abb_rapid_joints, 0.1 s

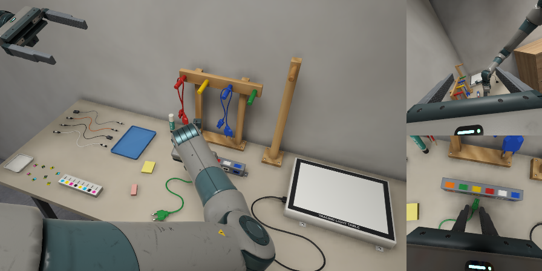R joints 43 35 -63 88 -143 68 45, 688 -232 826, 38 3 -92, 7 -100 -1, 32. L joints 35 24 -6 103 -73 79 -60, 601 102 1263, 7 -100 -7, -96 -5 -26, 128. Torso joints 863. Camera 114 -499 1571, 67 30 -67, 41 -91 0
T_ROB_R: MoveAbsJ [42.9,34.7,-63.2,87.6,-142.8,67.9,45.3], vmax, fine, tool0;
T_ROB_R: g_MoveTo 31.9;
T_ROB_L: MoveAbsJ [34.6,24.3,-6.5,103.3,-73.1,78.9,-59.9], vmax, fine, tool0;
T_ROB_L: g_MoveTo 128.0;
Set_torso [863.0];

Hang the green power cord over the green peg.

T_ROB_R: MoveAbsJ [43.9,36.9,-64.2,93.7,-139.8,70.0,41.1], vmax, fine, tool0;
T_ROB_R: g_MoveTo 30.1;
